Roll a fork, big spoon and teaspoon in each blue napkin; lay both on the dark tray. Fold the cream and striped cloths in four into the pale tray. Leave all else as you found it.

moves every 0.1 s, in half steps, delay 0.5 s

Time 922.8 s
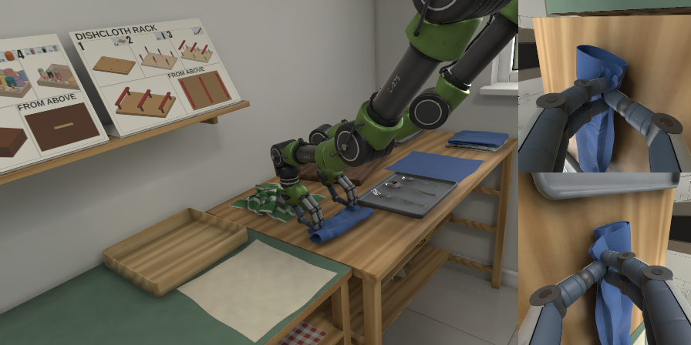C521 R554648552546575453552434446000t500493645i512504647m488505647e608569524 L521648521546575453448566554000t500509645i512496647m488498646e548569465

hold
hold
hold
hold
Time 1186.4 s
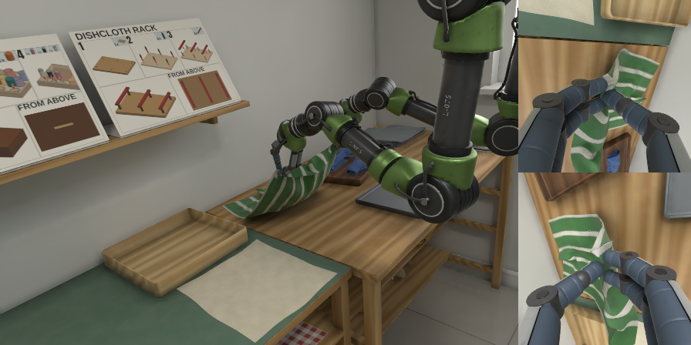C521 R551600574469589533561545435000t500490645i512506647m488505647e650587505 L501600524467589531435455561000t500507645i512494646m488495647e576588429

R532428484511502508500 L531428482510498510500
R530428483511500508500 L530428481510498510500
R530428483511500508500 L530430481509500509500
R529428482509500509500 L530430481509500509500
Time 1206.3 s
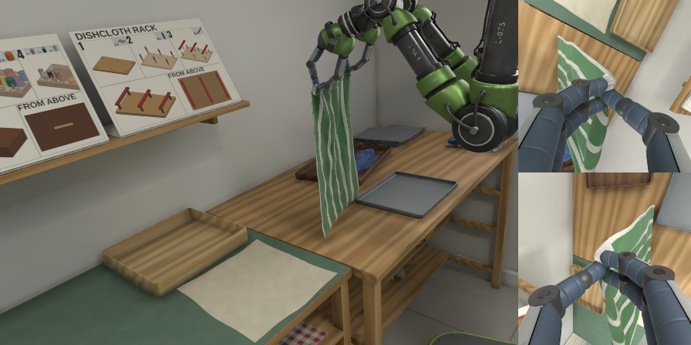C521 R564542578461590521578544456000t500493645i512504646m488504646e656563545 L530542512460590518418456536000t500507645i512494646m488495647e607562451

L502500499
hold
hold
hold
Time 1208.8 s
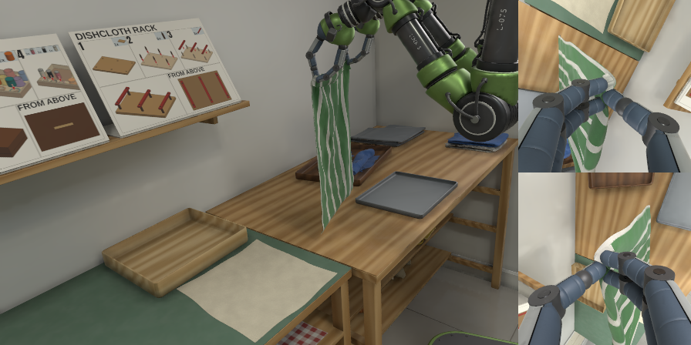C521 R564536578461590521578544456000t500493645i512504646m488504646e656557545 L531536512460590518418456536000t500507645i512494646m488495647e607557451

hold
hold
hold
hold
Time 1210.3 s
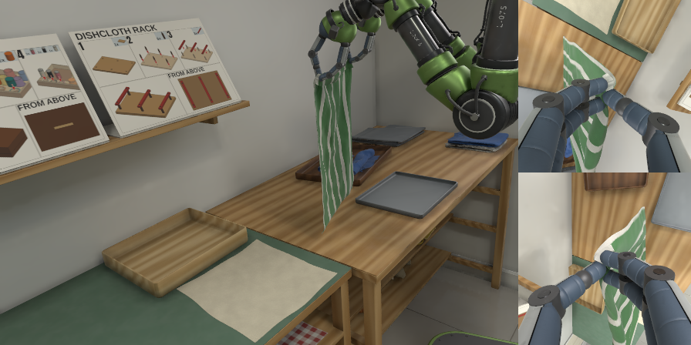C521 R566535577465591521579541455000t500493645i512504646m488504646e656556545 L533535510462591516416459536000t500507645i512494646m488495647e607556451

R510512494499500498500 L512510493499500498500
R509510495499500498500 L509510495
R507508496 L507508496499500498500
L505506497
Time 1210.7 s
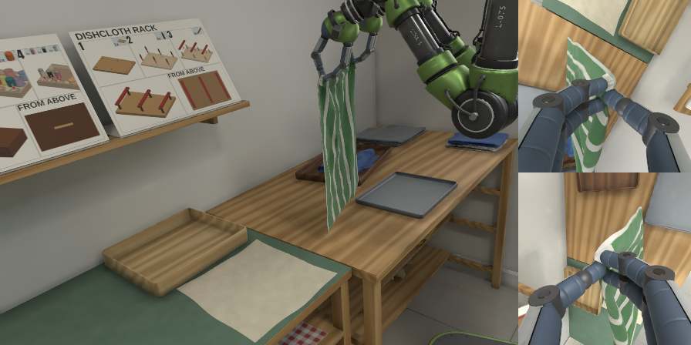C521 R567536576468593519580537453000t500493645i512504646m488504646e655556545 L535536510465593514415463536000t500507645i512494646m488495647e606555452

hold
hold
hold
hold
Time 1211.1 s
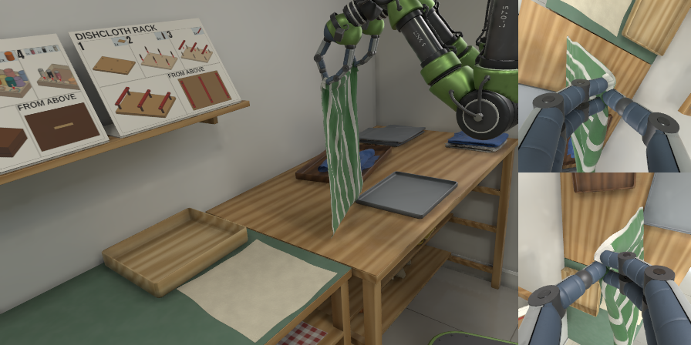C521 R569538575469593519580536453000t500493645i512504646m488504646e657556544 L536538509466593514414464536000t500507645i512494646m488495647e608556450

hold
hold
hold
hold
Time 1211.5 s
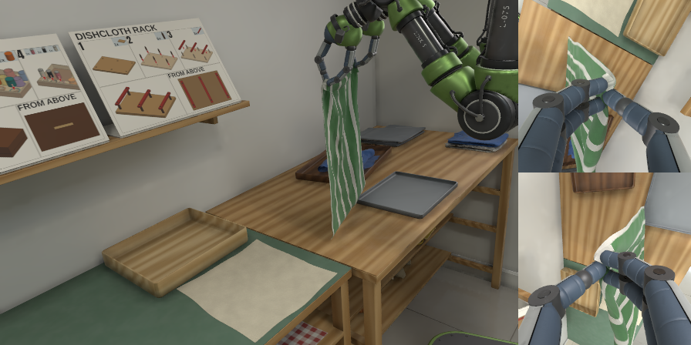C521 R569539575469593519580536452000t500493645i512504646m488504646e658556544 L536539509467593513414464536000t500507645i512494646m488495647e608556450

hold
R499502503 L495504503
R494506506 L486508508503498501500
R480512513501498502500 L471514514504498503500
R467516519502498503500 L461518520
R454520524 L452520525503500505500
R446520526503500505500 L445520528
R440520529503500505500 L442520528501500506500
R441522530504500507500 L440520529502500508500
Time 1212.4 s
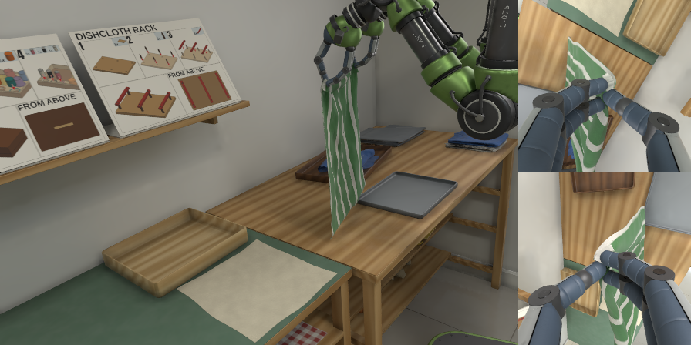C521 R568539575469593519580536452000t500493645i512504646m488504646e658556544 L536539509467593513414464536000t500507645i512494646m488495647e608556450

R443524529505500509500 L444524527503500510500
R447528528505500509500 L445526528505500509500
R447532525505500509500 L448532527505500509500
R450536526505500509500 L450536526504500507500
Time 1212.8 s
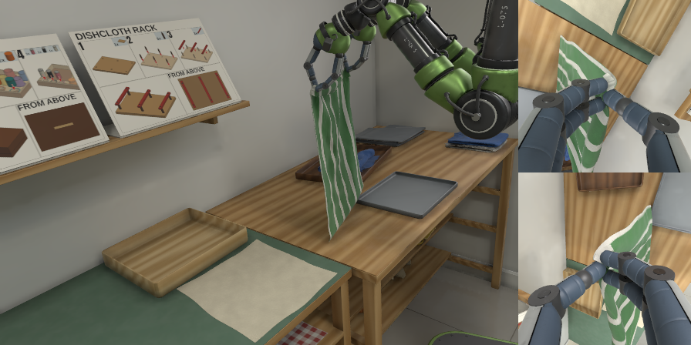C521 R562542579468593519580537453000t500493645i512504646m488504646e655556545 L528542513465593515414462535000t500507645i512494646m488495647e606556451

R452542525504500507500 L452542525504500507500
R454546524504500507500 L455546523504500507500
R457550522504500507500 L457550522504500507500
R461554520504500507500 L461552520502500508500
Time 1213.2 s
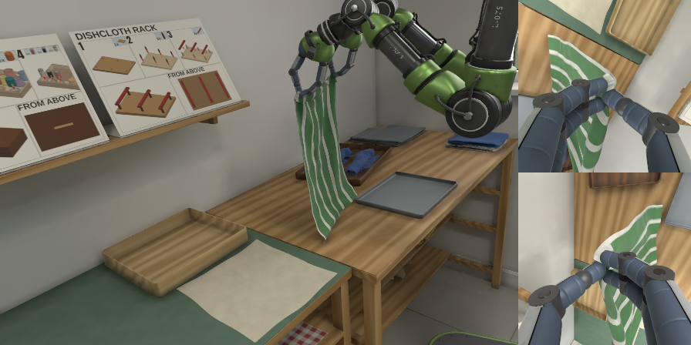C521 R552546584464591521579541454000t500493645i512504646m488504646e652555546 L518546518461591516416458535000t500507645i512494646m488495647e604555454

R462554519 L462554519
R464554518503500505500 L462554519503500505500
R462554519 L462554519
R462554519 L461554520502500503500
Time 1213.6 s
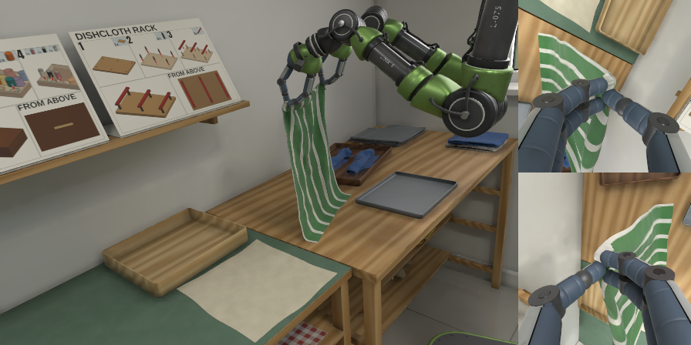C521 R544553588461589523577545455000t500493645i512504646m488504646e650555547 L510553522458589517417455534000t500507645i512494646m488495647e602555455

R461554520502500503500 L461554520
R461554520 L461554520500500504500
R462554519502500503500 L462554519502500503500
R462554519 L462554519502500503500
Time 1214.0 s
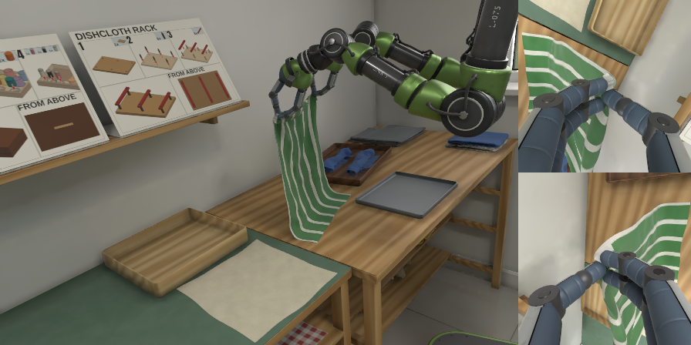C521 R537562591458588524576548456000t500493645i512504646m488504646e650555547 L503562525455588518419452533000t500507645i512494646m488495647e601555455

R462552519502500503500 L462554519
R462554519 L462554519502500503500
R461554520 L462554519
R461554520501500502500 L463554520
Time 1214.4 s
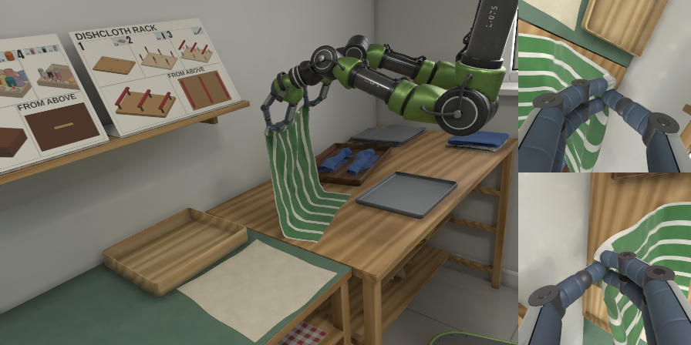C521 R530571595457587525575550456000t500493645i512504646m488504646e647555548 L496571528454587519420450533000t500507645i512494646m488495647e599554457

R461554520 L462552521
R462554519501500502500 L463554520
R462554519 L461554520501500502500
R462552519501500502500 L462554519
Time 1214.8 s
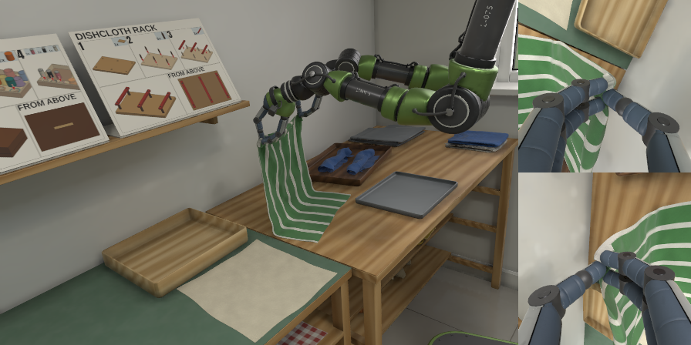C521 R524580598456586526574551456000t500493645i512504646m488504646e643554550 L490580532453586519420449532000t500507645i512494646m488495647e595553459

R462554519501500502500 L462554519
R461554520 L462552519501500502500
R462554521501500502500 L461554517
R463554520501500502500 L462554519
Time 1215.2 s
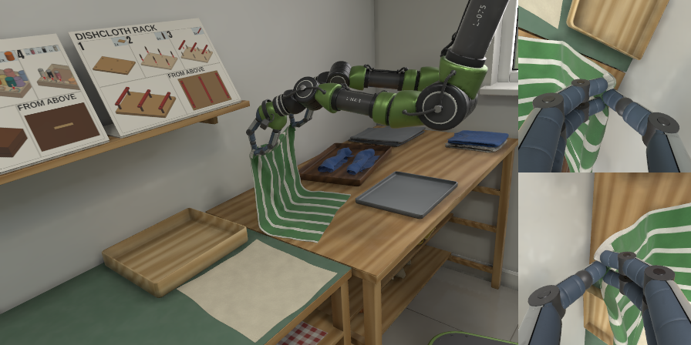C521 R517589601456586526574551457000t500493645i512504646m488504646e637552552 L483588535452586520421448532000t500507645i512494646m488495647e591552463

R467550519 L464552518501500502500
R468546516 L469548518
R473538513 L474540515
R480530509 L481530511
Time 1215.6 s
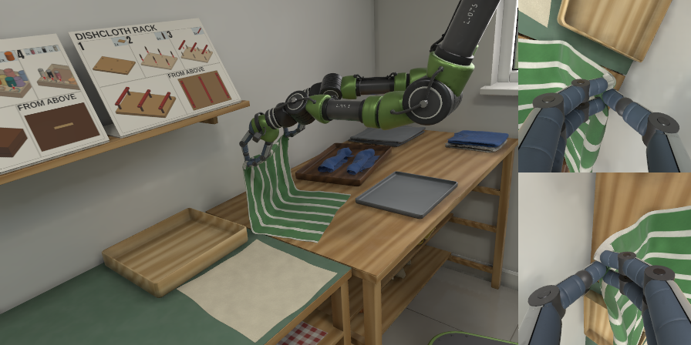C521 R510598604455585527574552457000t500493645i512504646m488504646e630550554 L477598538452585520421448532000t500507645i512494646m488495647e585549467

R489518504
L497506502
hold
hold
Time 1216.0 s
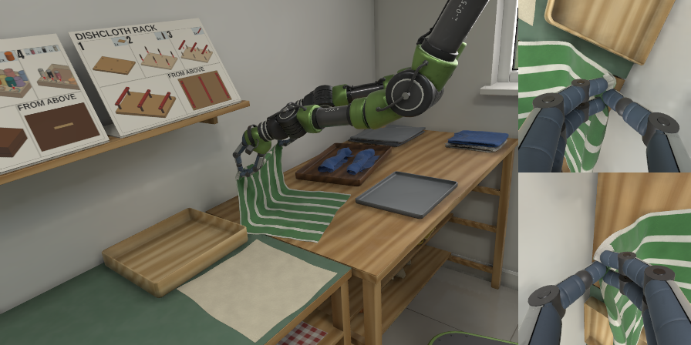C521 R504606608455585527573553457000t500493645i512504646m488504646e622546557 L470607541451585520421447532000t500507645i512494646m488495647e577544473

hold
hold
hold
hold
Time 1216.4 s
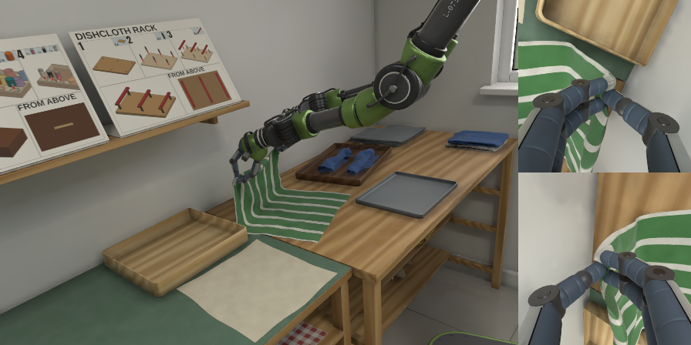C521 R501611609455585527573553457000t500493645i512504646m488504646e617543559 L467611543451585520421447532000t500507645i512494646m488495647e573541476

R504496500 L503496496
hold
hold
hold
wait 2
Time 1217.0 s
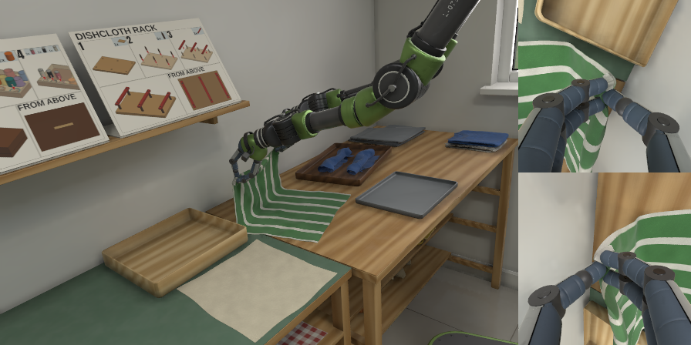C521 R501611609455585527573553457000t500493645i512504646m488504646e616543559 L467611543451585520421447532000t500507645i512494646m488495647e572541476

R511496496499500498500 L510496492499502498500
R520496491497498495500 L520494487497502495500
R532496484495498491500 L532494480495504491500
R541494479494496490500 L542494477493504488500
R548496475493496488500 L551496472494506485500
R553498472491494484500 L557498471493506483500
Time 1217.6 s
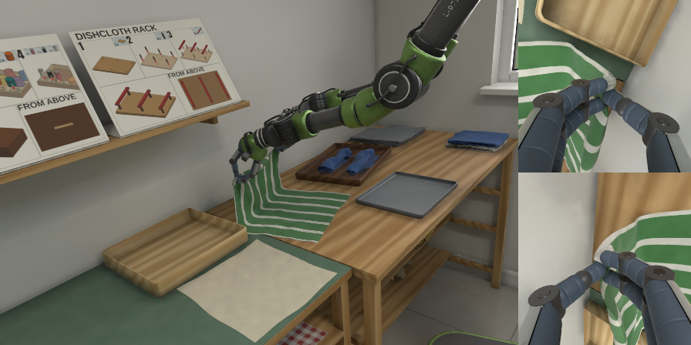C521 R501611609455585527573553457000t500493645i512504646m488504646e617543559 L467611543451585520421447532000t500507645i512494646m488495647e573541476

R555502472491494484500 L559502470493506483500
R556506469489496484500 L560506471493504483500
R556514469491498484500 L557514471493502483500
R557520471491500484500 L557518471493500483500
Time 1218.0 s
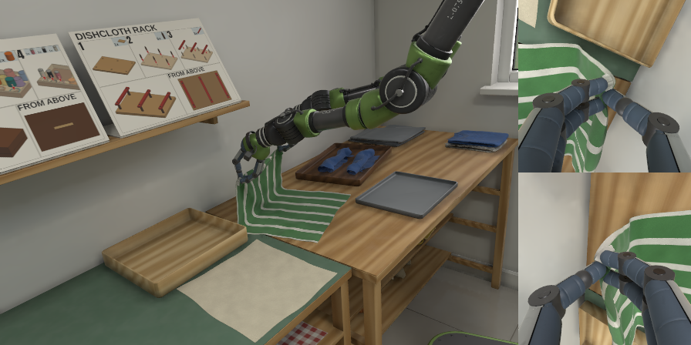C521 R505611607458587525575549456000t500493645i512504646m488504646e620545558 L471611541455587519420451534000t500507645i512494646m488495647e576544473

R555524472491500484500 L555524472490500483500
R553526472491500484500 L553528472490500483500
R552530473491500484500 L550530474491500484500
R550534474491500484500 L550534474494500485500
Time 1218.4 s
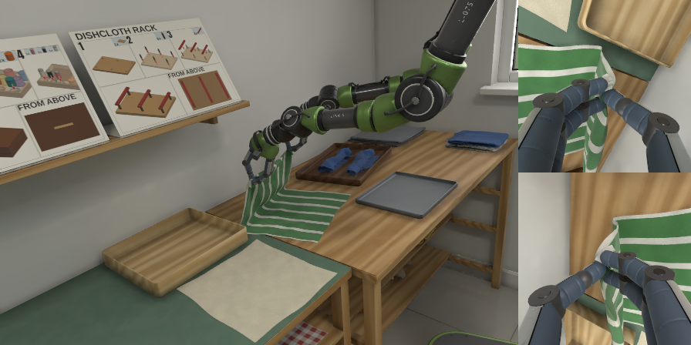C521 R513611603464591520580541457000t500493645i512504646m488504646e627549556 L480611536463591517417459538000t500507645i512494646m488495647e583548468

R546540476491500484500 L548538475494500485500
R546544476492500486500 L546542476494500485500
R543546478492500486500 L543546478492500486500
R541548479492500486500 L541548479492500486500
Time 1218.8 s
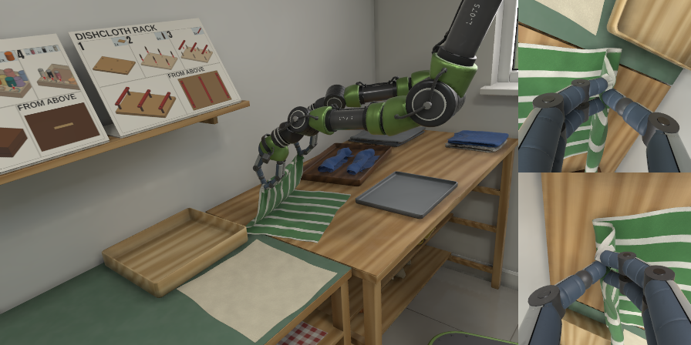C521 R522615599472595515584531455000t500493645i512504646m488504646e633551554 L489615532472595513414469540000t500507645i512494646m488495647e587550465

R538548481492500486500 L538550481492500486500
R536550482493500488500 L536550482494500485500
R534554483493500488500 L533554481495500487500
R531556482493500488500 L531554482495500487500
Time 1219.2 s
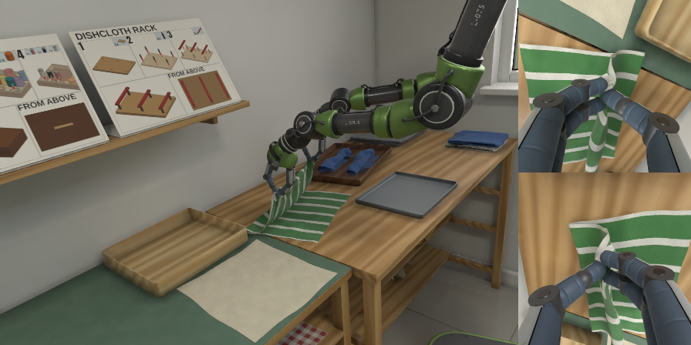C521 R530621595481598510586522454000t500493645i512504646m488504646e636552553 L497621528480598509411478541000t500507645i512494646m488495647e590551463

R528556484493500488500 L528556484495500487500
R524556486493500488500 L524556486494500490500
R522556490494500490500 L521556488494500490500
R518554492495500491500 L519554489495500491500
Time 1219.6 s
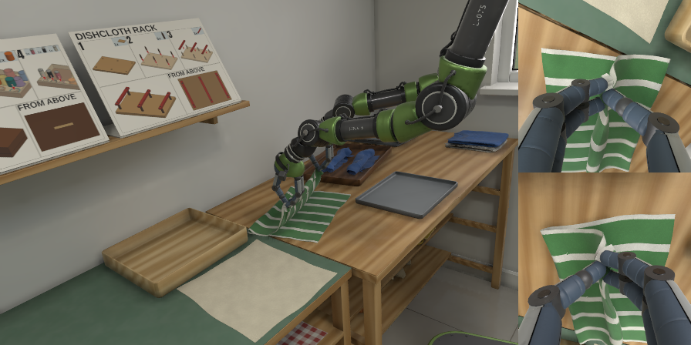C521 R536629592488599506587514453000t500493645i512504646m488504646e637552552 L503629525488599505410487541000t500507645i512494646m488495647e591552462

R517546493496500493500 L517546493496500493500
R512536493 L512534493499500494500
L509520495
hold
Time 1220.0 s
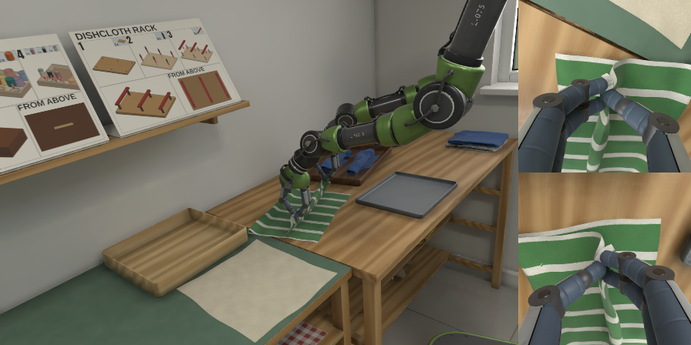C521 R541638589495600503588506452000t500493645i512504646m488504646e636552553 L508638522495600502409494542000t500507645i512495646m488495646e590551463

L503502498500500500500
R503500498
hold
hold
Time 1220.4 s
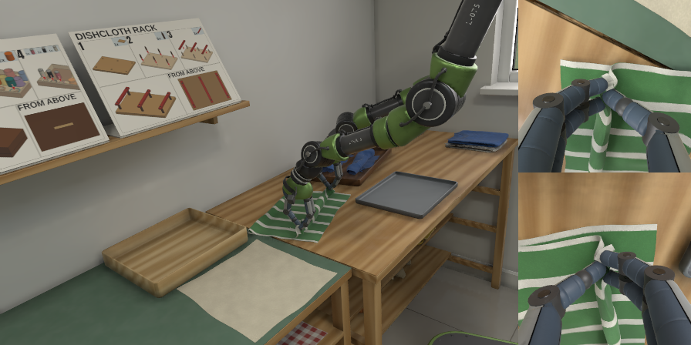C521 R544647588499600500588501452000t500493645i512504646m488504646e632550554 L510646521499600500409499542000t500507645i512495646m488495646e587550466

hold
L500498500
R500500500 L500500500
hold
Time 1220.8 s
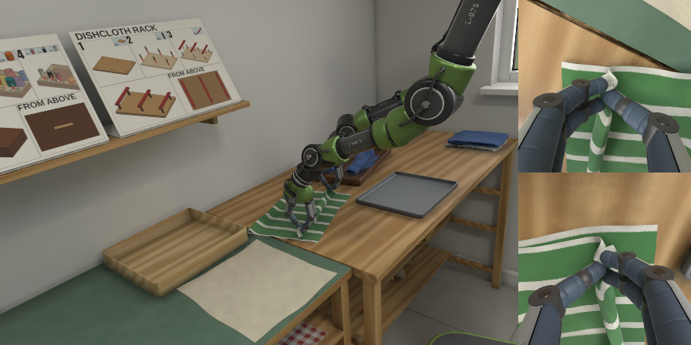C521 R544648588500600500588500452000t500493645i512504646m488504646e632550554 L511648521500600500409500542000t500507645i512495646m488495646e586550466

L500500500
hold
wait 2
R505498497498500497500 L504498500499500498500
R507500496497500495500 L508498498497500495500
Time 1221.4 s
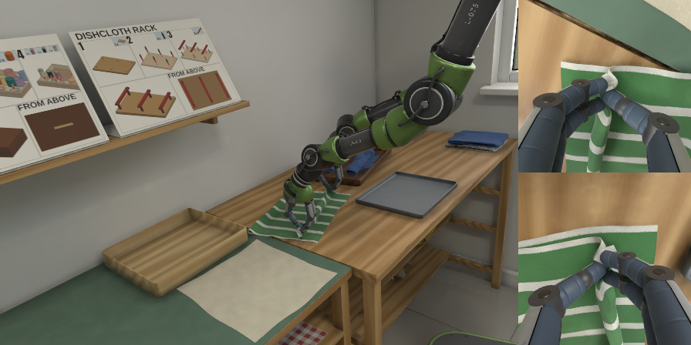C521 R544648588500600500588500452000t500493645i512504646m488504646e631550554 L511648521500600500409500542000t500507645i512495646m488495646e586549466

R511500496495500491500 L511500499495502491500
R512502498494500490500 L513502499494502490500
R512502498493500488500 L513504499496502489500
R511504499494500490500 L511506499496502489500
R511508499m500483492 L507510501497502495500
